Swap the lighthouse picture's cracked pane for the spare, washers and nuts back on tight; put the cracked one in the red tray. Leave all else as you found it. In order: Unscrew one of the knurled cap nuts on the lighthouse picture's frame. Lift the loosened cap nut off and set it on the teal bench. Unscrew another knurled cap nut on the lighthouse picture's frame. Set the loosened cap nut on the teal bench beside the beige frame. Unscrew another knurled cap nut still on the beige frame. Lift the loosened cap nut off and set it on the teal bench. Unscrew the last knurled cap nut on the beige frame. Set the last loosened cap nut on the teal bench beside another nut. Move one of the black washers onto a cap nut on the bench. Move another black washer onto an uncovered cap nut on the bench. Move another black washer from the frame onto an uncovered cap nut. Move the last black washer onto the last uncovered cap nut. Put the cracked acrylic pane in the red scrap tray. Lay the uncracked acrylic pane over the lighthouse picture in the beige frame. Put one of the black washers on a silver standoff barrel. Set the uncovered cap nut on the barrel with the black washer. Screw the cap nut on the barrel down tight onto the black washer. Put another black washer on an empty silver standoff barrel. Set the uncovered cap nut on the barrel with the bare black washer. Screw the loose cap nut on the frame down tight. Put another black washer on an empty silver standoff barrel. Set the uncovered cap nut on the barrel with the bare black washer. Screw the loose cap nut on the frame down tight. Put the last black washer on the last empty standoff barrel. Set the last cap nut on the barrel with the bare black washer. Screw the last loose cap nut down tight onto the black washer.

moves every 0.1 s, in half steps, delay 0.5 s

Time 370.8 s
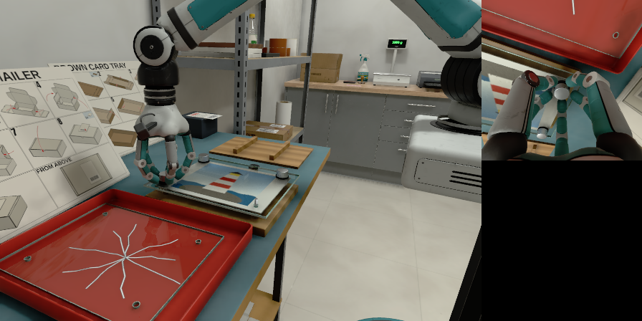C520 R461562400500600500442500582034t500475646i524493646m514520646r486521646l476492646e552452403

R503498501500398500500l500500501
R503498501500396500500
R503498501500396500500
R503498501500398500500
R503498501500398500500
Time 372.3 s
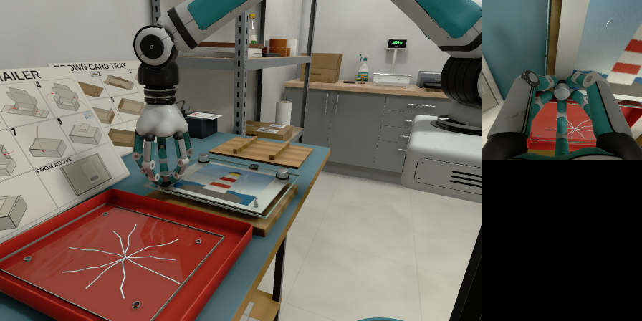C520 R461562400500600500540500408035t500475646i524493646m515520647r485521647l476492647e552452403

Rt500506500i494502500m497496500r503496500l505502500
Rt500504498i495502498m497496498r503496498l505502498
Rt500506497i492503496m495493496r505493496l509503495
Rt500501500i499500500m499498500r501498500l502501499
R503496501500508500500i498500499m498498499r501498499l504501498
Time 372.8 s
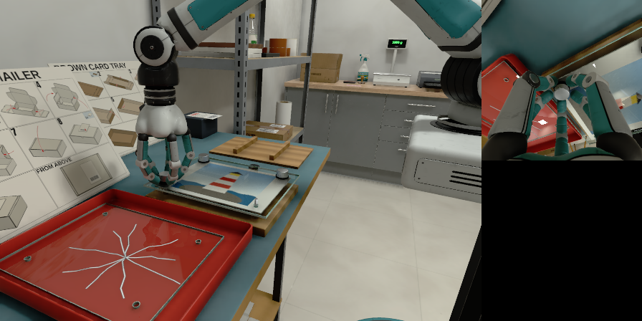C520 R461562400500600500595500469031t500476647i523493647m514519647r486519647l478493647e552452403

R503496501500544500500t500504498i492502496m495493496r504494496l509503496
R503498501500582500500t500508495i487504493m492489493r507490493l514504493
R503498501498600501500t500506496i491504495m493492494r505492495l511503494
R503496501498604501500t500506497i491504495l511503494
R503496501500604500500t500508496i488505494m491491493r506490494l513504493
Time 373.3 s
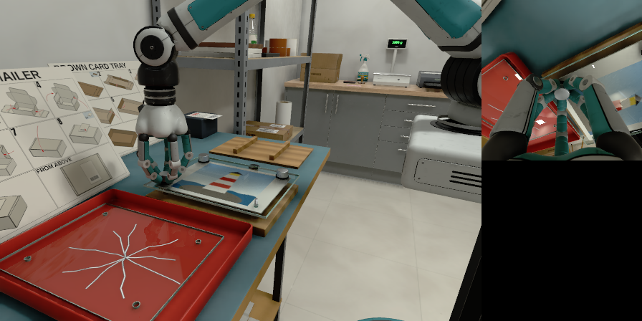C520 R461562400500600500595500470022t500482646i518495646m511515647r489516646l482494647e552452403

R503496501500604500500t500509496i487505493m489489492r507488493l515505492
R503496501500604500500r508488493
R503496501500604500500
R503496501500604500500t500508496m490490493r507489494
R503496501500604500500t500507496i489504494m490491493r506490494l513504493
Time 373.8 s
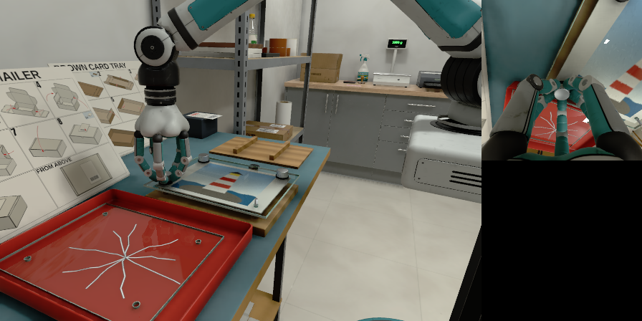C520 R461562400500600500552500415021t500482646i517494646m512514646r489515646l482494647e552452403

R503496501500604500500t500506496i490504494m491492494l512504494
R503496501500602500500t500506497i490503495r505491495l511503495
R503496501500602500500l511503494
R503496501500604500500t500508496i488504493m490490493r506489494l513504493
R503496501500604500500m490491493r506490494
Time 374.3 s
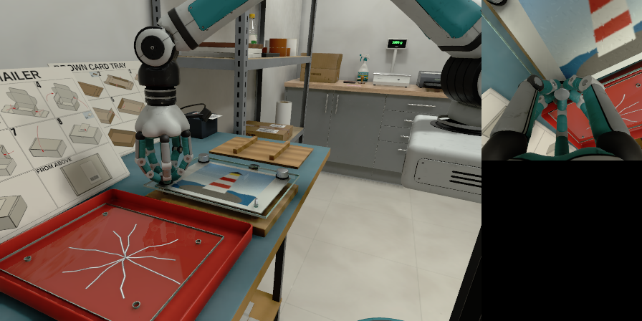C520 R461562400500600500457500410020t500483646i517495646m511514646r490515646l483494646e552452403

R503496501500604500500t500507496i489504494
R503496501500604500500m490492494l512504493
R503496501500604500500
R503496501500604500500
R503496501501604502500t500508496i488505494m489491493l513505493
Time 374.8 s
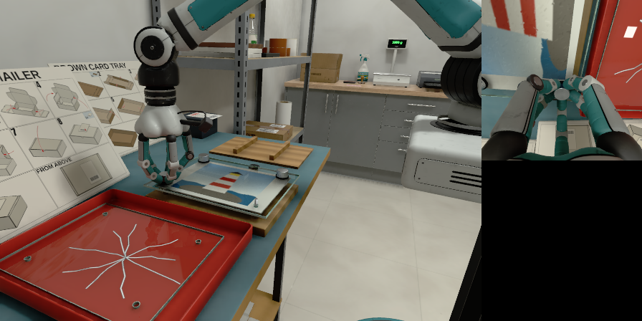C520 R461562400500600500401500485020t500483646i517495646m511514646r489515646l483494647e552452403

R503496501501604502500i488505493r507489493l514505492
R503496501500604500500
R504496503500604500500
R504496503500602500500l513505493
R503496501500602500500r507490494
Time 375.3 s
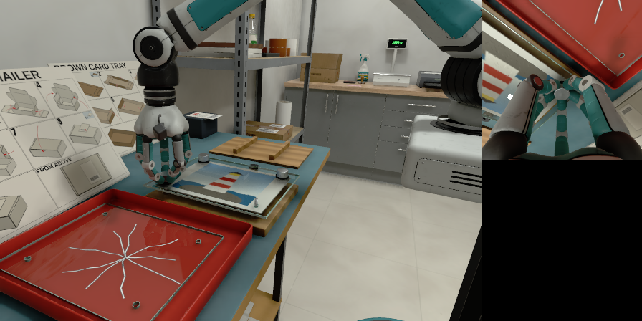C520 R461562400501600500433500574020t500483646i517495646m511514646r489515646l483494647e552452403

R503496501500604500500
R503496501500604500500
R504496500501604502500
R504496500501584502500t500504498i494502497m494495497r504494497l507503497
R504496500500542500500t500501500i499500500m499499500r500499500l501500500
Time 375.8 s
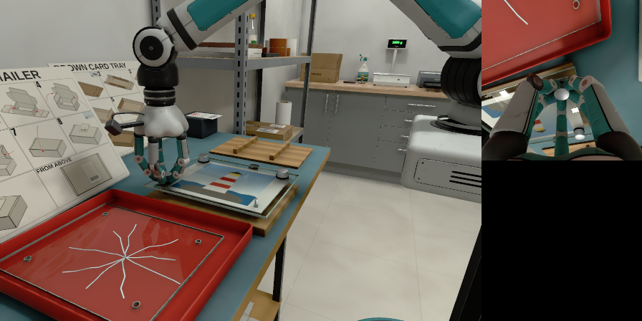C520 R461562400500600500524500597020t500483646i517495646m511514646r489515646l483494647e552452403

Rt500499500i501500500m500501500r500501500l499500500
R503496501500498500500r500501500
R503498501500476500500t500499499i500500499m500501499r499501499l499500499
R503498501500438500500i501500499m500501499
R503496501500408500500t500496499i504499499m503504499r497503499l496499499
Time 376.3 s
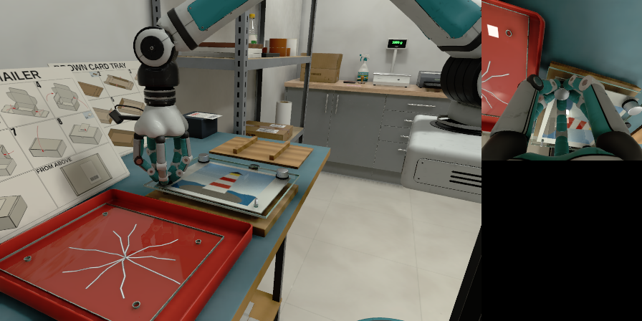C520 R461562400500600500592500539020t500483646i517495646m511515646r489515646l482494647e552452403

R504496500500398500500t500495500i506498500m503504500r497504500l495498500
R504498500500398500500t500495501
R503498501498396501500i503499501r499502501l498499500
R503498501498396501500m501501501
R503498501500398500500
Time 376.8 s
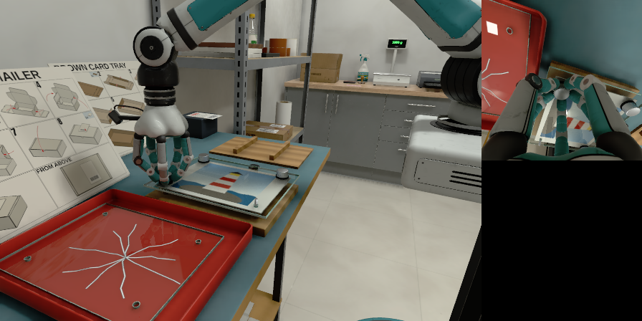C520 R461562400500600500584500554024t500480646i519494646m512516646r488516646l480493647e552452403

R503498501500398500500
R503498501500396500500
R503498501500396500500
R503496501500398500500
R503496501500398500500
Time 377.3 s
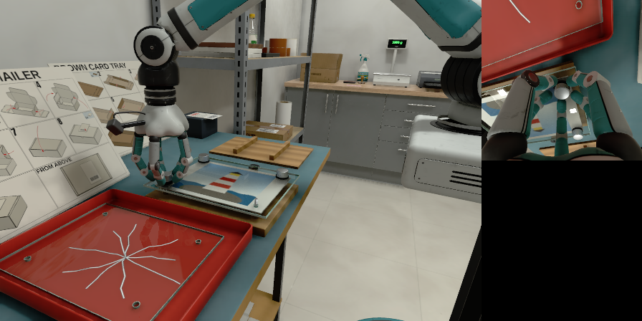C520 R461562400500600500502500600034t500475647i525493646m515520646r485520646l476492646e552452403

R503498501500396500500
R503498501500396500500
R503498501500398500500
R503498501500398500500
R503498501500396500500
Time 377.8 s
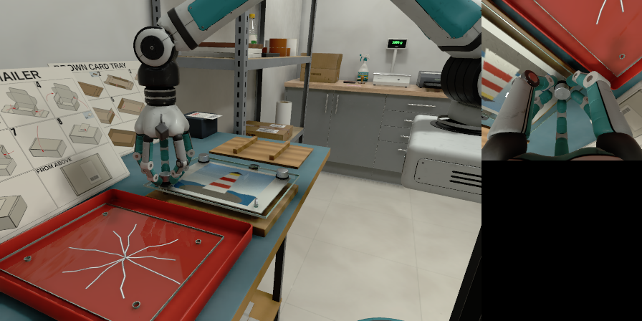C520 R461562400500600500418500558035t500475647i525493647m515521647r485520647l476492646e552452403

R503498501500396500500
R503498501500398500500
R503496501500398500500
R502496499500396500500
R502498499500396500500
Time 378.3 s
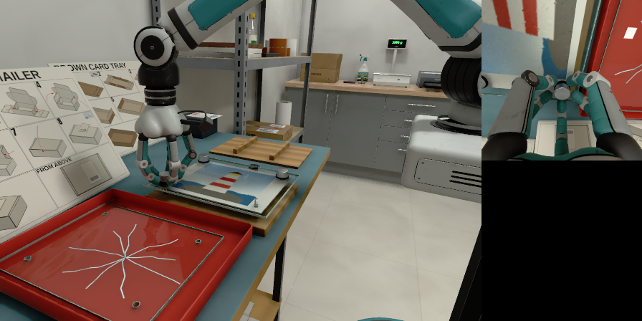C520 R461562400500600500407500464035t500475647i525493647m515521647r485520647l476492646e552452403

R503498501500396500500
R503498501500398500500
R503496501498398501500
R503498501498396501500
R503498501500396500500
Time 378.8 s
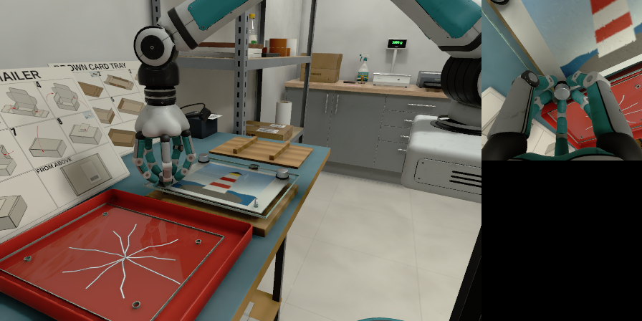C520 R461562400500600500478500402035t500475647i525493647m515521647r485520647l476492646e552452403

R502498499500400500500t500501500i499500500m499499500r501499500
R502496499501434502500t500505500i496501500m497496500r503496500l503502500
R503496501501476502500i495501500m496496500l504502500
R503496501500496500500t500505500i495501500m496495499r503496500
R503498501t500504500i495501500r502497500l504501500
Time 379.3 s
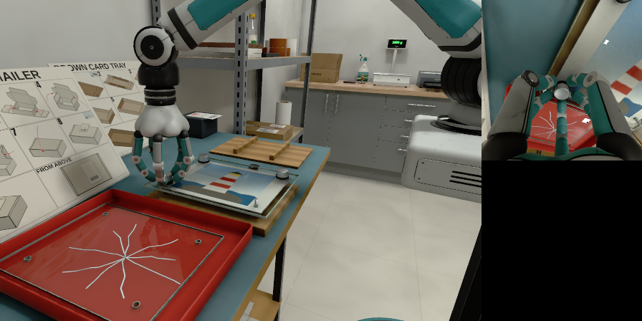C520 R461562400500600500569500427035t500475647i525493647m515521647r485520647l476492646e552452403

Rt500502499i498501499r502498499l502500499
Rt500504497i494502496m496494496r504494496l506502497
R503498501500504500500t500507496i490503494m493491494r506491494l509503495
R503498501500536500500t500506497i491503495r506492495
R503496501500576500500
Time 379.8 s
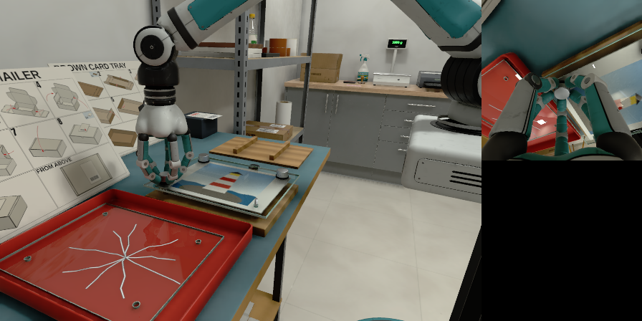C520 R461562400500600500595500469025t500480647i520493647m512517647r488517647l479493646e552452403

R503496501501598502500t500506497m494492495l508502496
R503496501501604502500i490503495m493491494r506491494l510503495
R503496501500604500500t500508496i488504494m491489493r508489493l512503494
R503496501500604500500
R503494501500604500500
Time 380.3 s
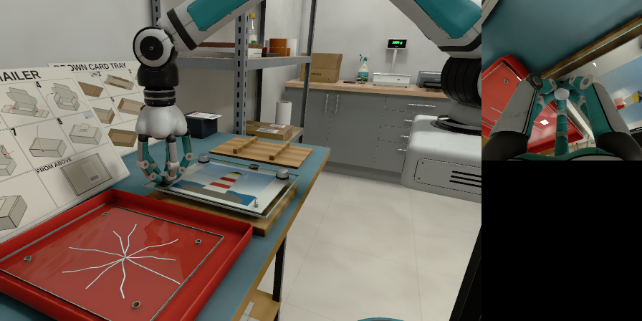C520 R461563400501600500591500458020t500482645i517494645m511515646r489515646l482494645e552452403

R503494501500604500500
R503496501500604500500
R503496501501602502500
R504496503501602502500
R504496503500604500500
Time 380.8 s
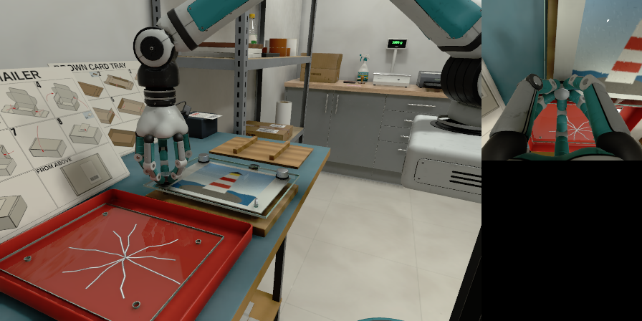C520 R461563400500600500518500402020t500482645i517494645m511514645r490514645l482494645e552452403

R503496501500604500500
R503496501500604500500
R504496500500604500500
R504496500500604500500
R503496501500604500500
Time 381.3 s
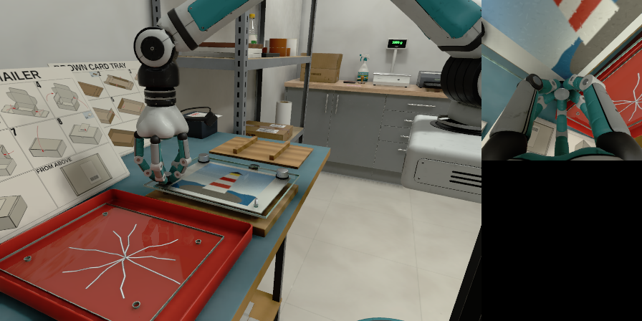C520 R461563400500600500428500430020t500482645i517494645m511514646r490514645l482494645e552452403

R503496501500604500500
R504494500501604502500
R504496500501604502500m490490493r507490494l512502494
R503496501500602500500
R503496501500602500500
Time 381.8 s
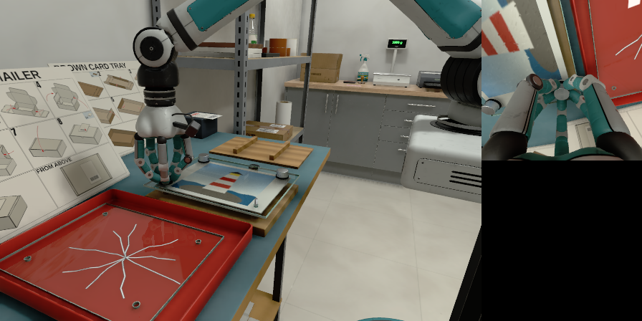C520 R461563400500600500402500521020t500482645i517494645m511514646r490514645l482494645e552452403

R503496501500604500500
R504496500500604500500
R503496501500604500500
R502496499501604502500
R502494499501604502500
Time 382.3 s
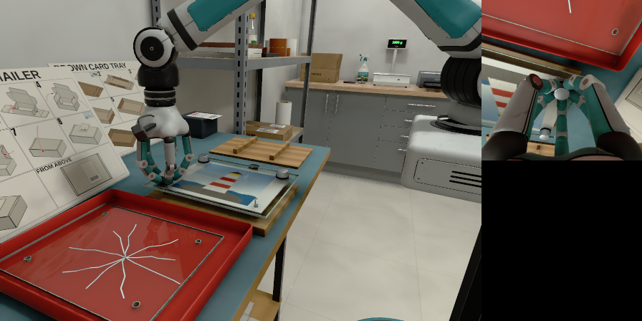C520 R461563400500600500463500593020t500482645i517494645m511514646r490514646l482494645e552452403

R503496501500604500500
R503496501500590500500t500506497i492502496m493493495r505493496l508502496
R503496501500550500500t500501499i498501499m498498499r501498499l502501499
Rt500499500i501500500m500501500r500501500l499500500
R502496499m500501500
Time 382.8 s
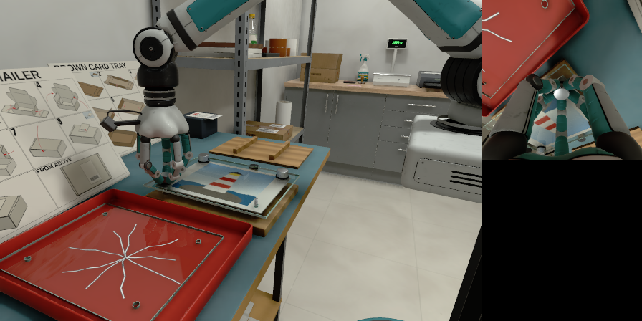C520 R461563400500600500557500582019t500482645i517494645m510514646r489514646l482494645e552452403

R502496499501484502500t500499500i501500500m500501500r500501500
R503496501500446500500m500500499l499499500
R503496501500412500500t500496499i503499499m502502499r498502499l497498499
R503498501498398501500t500497500i503498499m503502499r498503499l497499500
R504498500498396501500i503499500
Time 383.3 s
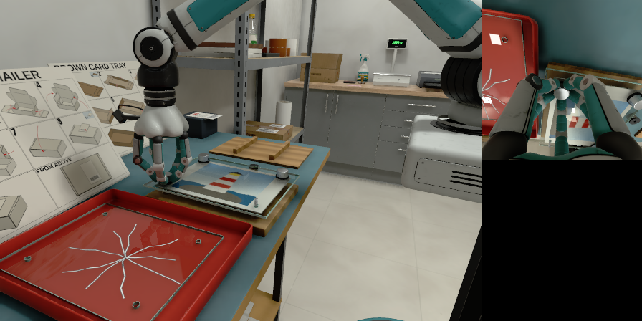C520 R461563400501600500594499534022t500481646i518494646m511515646r489515646l481494646e552452403

R504498500500398500500m502502500
R503498501500398500500t500498501i501500501m501502501r499501501l499500501
R503498501500396500500i502500501r499501501l498500501
R503498501500396500500r499501501
R503498501500396500500t500499500
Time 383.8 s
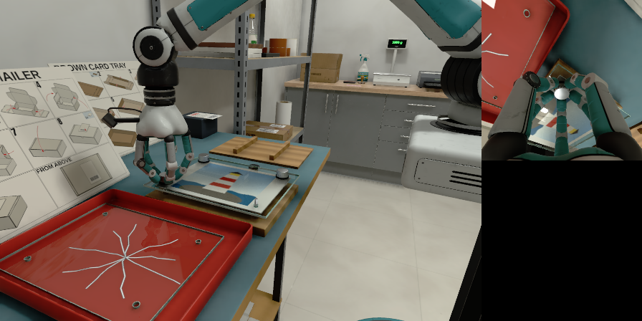C520 R461562400500600500561500579028t500478645i521493645m513517646r487517646l479492645e552452403

R503498501500398500500i501499500m500501500
R503498501500398500500
R503496501500396500500r500501500
R503496501500396500500
R503498501500398500500
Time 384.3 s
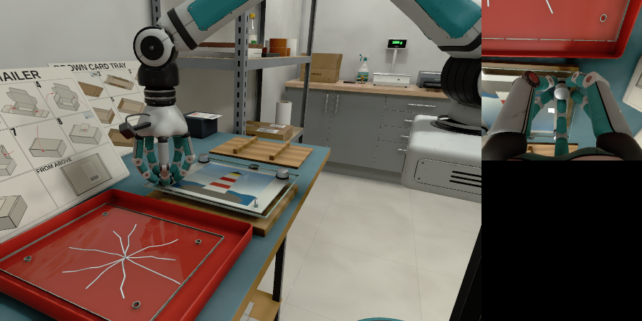C520 R461562400500600500468500595033t500475647i523493646m515520646r485520646l477492646e552452403

R503498501500398500500
R503498501500396500500
R503498501500396500500
R503498501500398500500
R503498501500398500500
